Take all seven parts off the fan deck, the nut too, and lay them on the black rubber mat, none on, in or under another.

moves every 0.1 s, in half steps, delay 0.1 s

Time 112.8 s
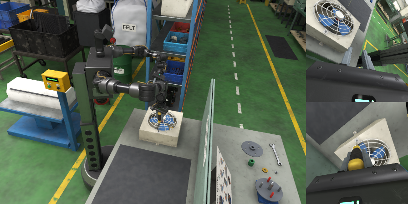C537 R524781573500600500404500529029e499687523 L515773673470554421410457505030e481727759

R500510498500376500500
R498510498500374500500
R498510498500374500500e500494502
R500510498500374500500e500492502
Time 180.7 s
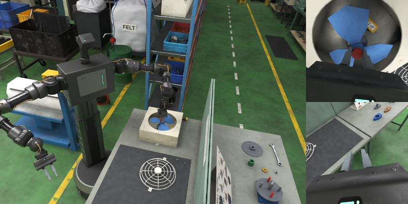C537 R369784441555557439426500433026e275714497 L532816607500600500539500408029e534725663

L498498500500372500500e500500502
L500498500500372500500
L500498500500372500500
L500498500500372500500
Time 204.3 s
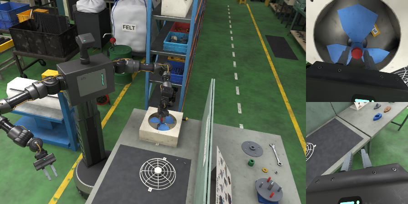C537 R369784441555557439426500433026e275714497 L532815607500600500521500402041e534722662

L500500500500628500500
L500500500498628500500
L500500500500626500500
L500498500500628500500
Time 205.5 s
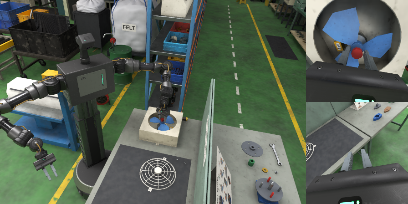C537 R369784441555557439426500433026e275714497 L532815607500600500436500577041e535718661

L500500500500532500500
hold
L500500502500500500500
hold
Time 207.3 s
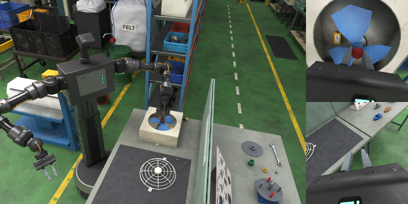C537 R369784441555557439426500433026e275714497 L532815607500600500400500504029e535720661

L500500500500372500500
L500500500500372500500
L500500500500370500500
L500500500500372500500e500500500
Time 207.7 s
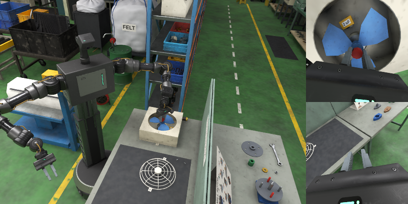C537 R369784441555557439426500433026e275714497 L532815607500600500434500425029e535721662

L500500500500372500500
L500500500500372500500
L500500500500372500500
L500500500500372500500
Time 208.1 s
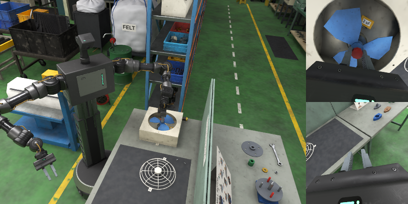C537 R369784441555557439426500433026e275714497 L532815607500600500517500402029e534722662

L500500500500372500500
L500500500500372500500
L500500500500372500500e500500500
L500500500500372500500
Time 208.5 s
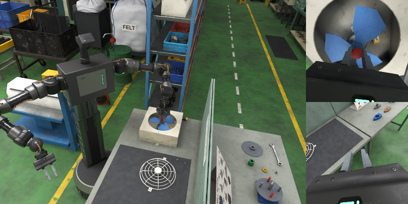C537 R369784441555557439426500433026e275714497 L532815607500600500587500451029e534723663

L500500500500372500500
L500500500500372500500
L500500500500372500500
L500500500500372500500
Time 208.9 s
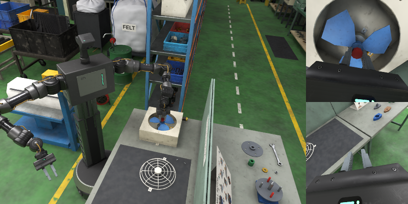C537 R369784441555557439426500433026e275714497 L532815607500600500593500537029e534724663

L500500500500372500500e500502502
L500500500500400500500
L500500500500446500500
hold
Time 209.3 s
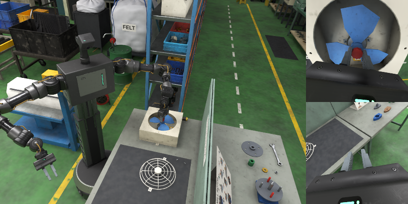C537 R369784441555557439426500433026e275714497 L532815607500600500541500591029e534725663

hold
hold
L500488500
L500476500
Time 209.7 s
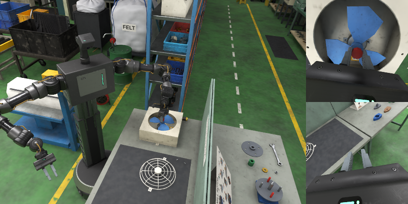C537 R369784441555557439426500433026e275714497 L532814607500600500538500592029e534725663

L500468500
L500472502e504476504
L500482500e502484502
L500492500e502490500
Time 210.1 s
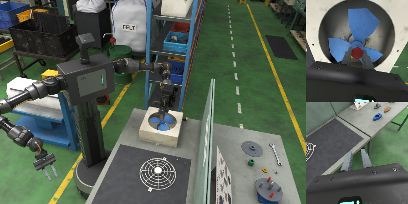C537 R369784441555557439426500433026e275714497 L532809607500600500538500592029e534721664

Le500500500
hold
hold
hold
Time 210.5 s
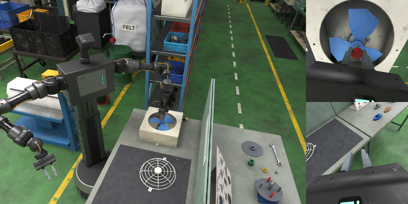C537 R369784441555557439426500433026e275714497 L532809607500600500538500592029e534721664

L495480491500506500500e503486494
L487462476500518500500e507474477
L471466442500542500500e513466441
L454486414500564500500e515464407
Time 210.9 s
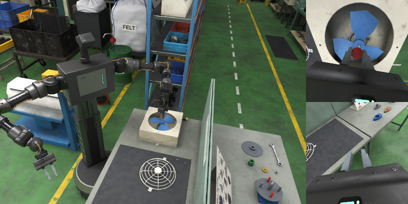C537 R369784441555557439426500433026e275714497 L530804602500600500550500586029e536717659

L448496399500576500500e510466380
L446498395500578500500e502462377
L444502395500578500500e491472374
L445508401500578500500e484486379
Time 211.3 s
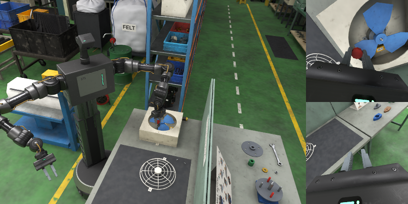C537 R369784441555557439426500433026e275715497 L519804582500600500587500548029e536710634

L445518401500582502500
L449534403500584500500
L451544406498584500500
L452558412498584500500
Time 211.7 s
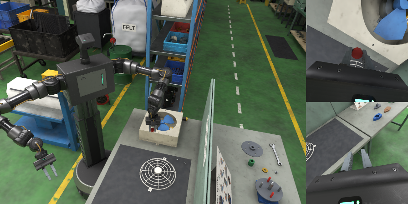C537 R369784441555557439426500433026e275714497 L507811560500600500599500485029e530713611

L457570420498582500500
L460578427500580500500
L462584431500578500500
L465584435498572500500
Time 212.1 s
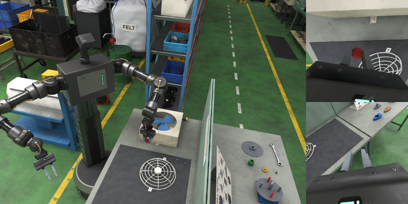C537 R369784441555557439426500433026e275714497 L499827545499600501576501435029e520722593

L477584455498550500500
L489578477498526500500
L497562494
L502540500
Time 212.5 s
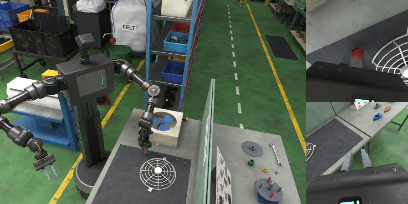C537 R369784441555557439426500433026e275714497 L496840540499600501563501423029e511733585

L504520504
hold
hold
hold
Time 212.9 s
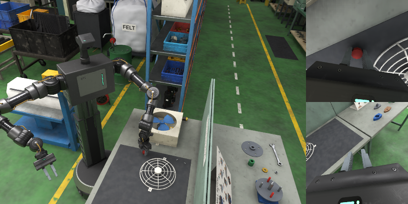C537 R369784441555557439426500433026e275714497 L496843540500600500564500423029e511734586

hold
L500500500500502500523
hold
L500500500500500500500
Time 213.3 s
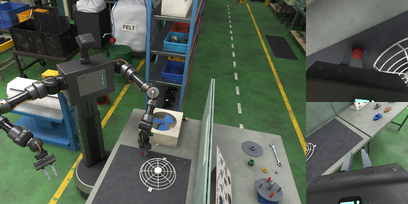C537 R369784441555557439426500433026e275714497 L496843540500600500563500422043e511734586

hold
hold
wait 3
L500478500500500500510
L502452502498504498500e516460502
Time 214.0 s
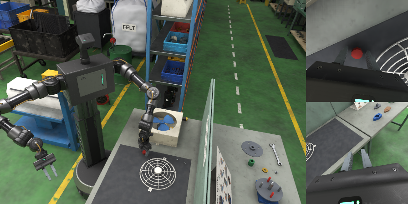C537 R369784441555557439426500433026e275714497 L496843540500600500563500423052e511734586

L509424511493516493500
L515408524487532488500
L522398535482548486500
L527398543478560481500
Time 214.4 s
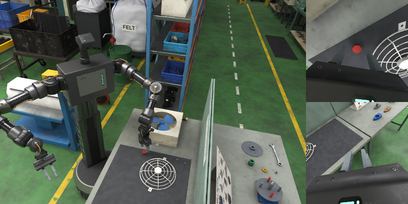C537 R369784441555557439426500433026e275714497 L499824544506599491546490412062e520719593

L534406554475568475500e560420592
L537418563475570471500
L543438578478570467500e556476640
L548458586478568465500e550508673
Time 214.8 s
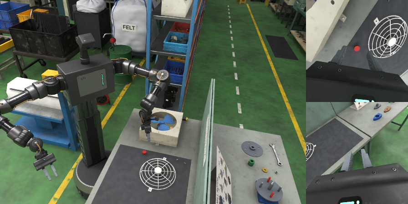C537 R369784441555557439426500433026e275714497 L505808554515595472504471404062e532707615

L550482590480562463500e540530686
L550494590482556464500
L546502586484550464500
L546500584486548462500
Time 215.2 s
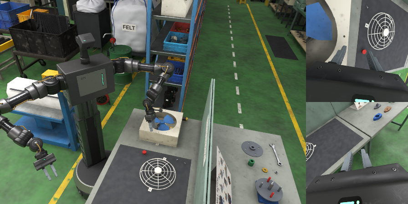C537 R369784441555557439426500433026e275714497 L515804572521585452457464417062e536714653

L546500586487546458500
L548500588487544454500
L551502593488542450500
L555502597486544448500
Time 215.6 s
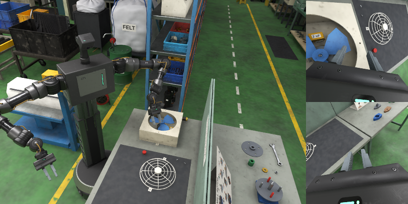C537 R369784441555557439426500433026e275714497 L523804589527574438425476439062e528718686

L551508593486542448500
L538534569491532461500
L524562539495518475500e504532486
L511566513497508490500e512544469
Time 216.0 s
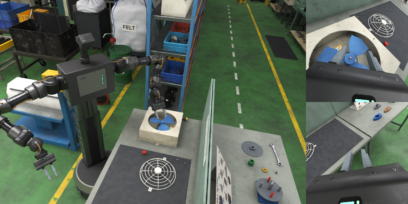C537 R369784441555557439426500433026e275714497 L532810605530560426408499462062e523719694

L504552504e507538477
L500526500
hold
hold
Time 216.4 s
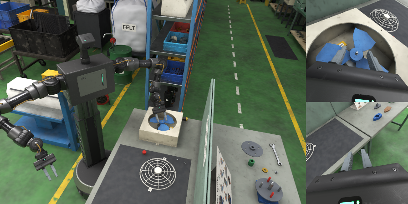C537 R369784441555557439426500433026e275714497 L533817606530559425407500463062e524724691

hold
L500502500500500500460
L502502500500500500460
L500500500500500500460
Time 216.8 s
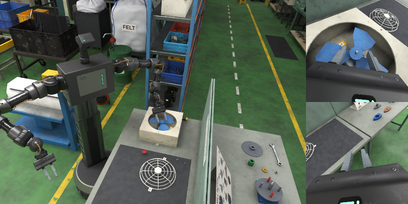C537 R369784441555557439426500433026e275714497 L533817606530559425407500463060e524725691

L500498500500500500460
L498498500500500500460
L500500500500500500490
L500500500500500500490
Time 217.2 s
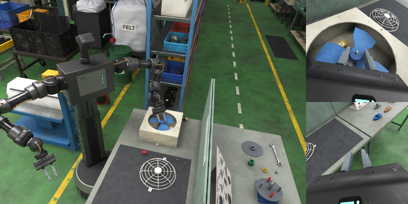C537 R369784441555557439426500433026e275714497 L533817606530559425407500463041e524724691

L500500500500500500490
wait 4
L500476500
L500450500
L500432500
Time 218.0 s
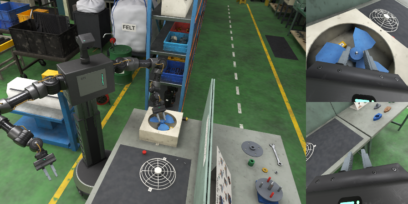C537 R369784441555557439426500433026e275714497 L533813606530559425407500463041e523721694

L496430496
L485430472500504500500
L468436444500506502500
L456458416500510502500
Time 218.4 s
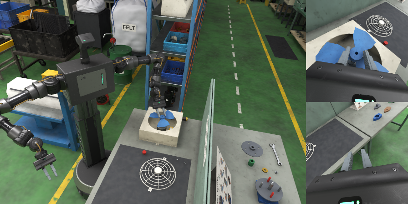C537 R369784441555557439426500433026e275714497 L530799601529559425407500464041e520715699

L447482403500510500500
L444498397500512500500
L442500396500512500500e539544412
L444500399500512500500e536540404
